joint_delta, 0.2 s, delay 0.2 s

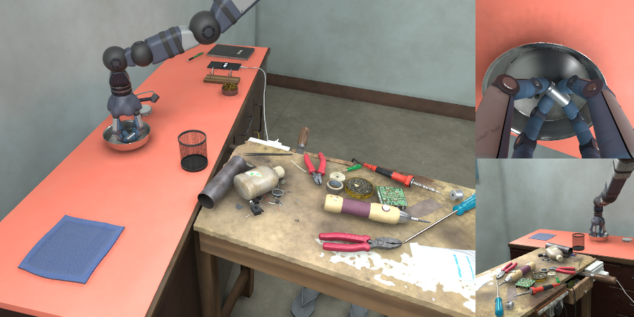R joints 51 44 39 1 -82 -50, 328 -411 30, 1 -2 -100, 100 -4 1, 32, tips 0 -22 146, 17 0 146, 0 26 146, -13 0 146. Torso joints 397. Base. Camera 1117 301 667, -74 -32 -59, -39 92 0

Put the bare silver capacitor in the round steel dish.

R501504490497506501503t500498500i501500500m500502500r499500500 B500500500
